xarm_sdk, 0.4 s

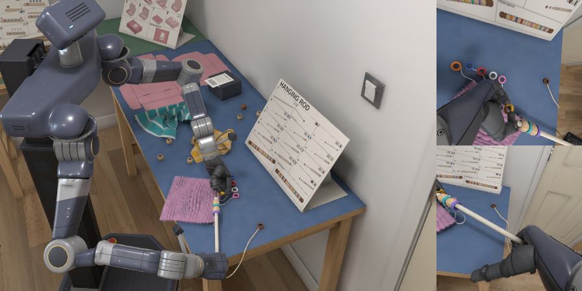R 461 -311 777, -4 42 -90, 97 23 7, 36, tips 60 -13 115, 21 42 62, 5 33 87, -10 37 59, -15 24 69. L 466 -62 833, 1 -87 -50, -46 -45 77, 9, tips 18 -29 107, 18 -62 109, 7 -44 67, -10 -41 61, -21 -41 55. Base. Camera 560 -1169 1953, -7 77 -63, 100 7 -2
right.set_servo_cartesian([461.2, -311.1, 777.4, 175.6, -24.8, 105.3])
right.set_gripper_position(318)
right.move_thumb(59.8, -13.1, 115.2)
right.move_index(21.1, 42.4, 62.3)
right.move_middle(5.2, 33.1, 87.0)
right.move_ring(-9.8, 37.3, 58.8)
right.move_little(-14.7, 23.9, 69.0)
left.set_servo_cartesian([466.0, -62.0, 833.2, 123.0, -23.9, -14.2])
left.set_gripper_position(82)
left.move_thumb(17.8, -28.8, 107.4)
left.move_index(18.0, -62.2, 109.0)
left.move_middle(6.6, -43.8, 67.3)
left.move_ring(-9.8, -40.9, 60.6)
left.move_little(-21.2, -40.7, 54.6)
base.move(0.0, 0.0, 0.0)

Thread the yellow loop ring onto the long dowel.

right.set_servo_cartesian([461.2, -311.3, 777.5, 175.6, -24.8, 105.3])
right.set_gripper_position(315)
right.move_thumb(59.6, -13.1, 115.9)
right.move_index(21.1, 42.4, 61.8)
right.move_middle(5.2, 33.1, 87.7)
right.move_ring(-10.6, 40.3, 56.9)
right.move_little(-12.5, 24.2, 68.0)
left.set_servo_cartesian([452.9, -65.5, 839.8, 104.6, -24.3, -3.0])
left.set_gripper_position(0)
left.move_thumb(18.2, -31.4, 105.4)
left.move_index(18.8, -57.0, 106.8)
left.move_middle(6.5, -43.8, 67.2)
left.move_ring(-9.9, -40.6, 60.6)
left.move_little(-20.3, -39.9, 55.1)
base.move(0.2, 0.0, 0.0)
